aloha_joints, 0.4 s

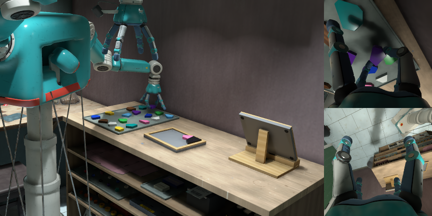R joints 108 59 -81 69 -69 105 125, 522 -294 505, 0 0 -100, 0 100 0, 126, tips 0 -73 123, 72 0 123, 0 72 123, -72 0 123. L joints -15 54 27 66 -127 85 30, 179 745 49, -3 2 -100, 36 93 1, 36, tips 0 24 123, 90 0 114, 0 -25 123, -89 0 115. Torso joints 579. Base. Camera 985 -1274 676, -33 90 -28, 93 36 5
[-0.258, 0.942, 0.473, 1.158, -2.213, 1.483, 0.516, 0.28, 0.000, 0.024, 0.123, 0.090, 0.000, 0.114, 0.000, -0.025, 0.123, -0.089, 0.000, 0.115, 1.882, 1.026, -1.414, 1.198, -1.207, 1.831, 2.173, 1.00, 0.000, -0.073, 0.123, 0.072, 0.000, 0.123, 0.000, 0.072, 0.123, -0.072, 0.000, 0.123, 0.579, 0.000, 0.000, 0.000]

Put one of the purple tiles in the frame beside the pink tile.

[-0.228, 0.935, 0.326, 1.463, -2.203, 1.560, 0.357, 0.17, 0.000, 0.019, 0.122, 0.089, 0.000, 0.115, 0.000, -0.018, 0.121, -0.089, 0.000, 0.114, 1.883, 1.026, -1.414, 1.197, -1.206, 1.833, 2.173, 1.00, 0.000, -0.073, 0.123, 0.072, 0.000, 0.123, 0.000, 0.072, 0.123, -0.072, 0.000, 0.123, 0.578, 0.000, 0.000, 0.000]
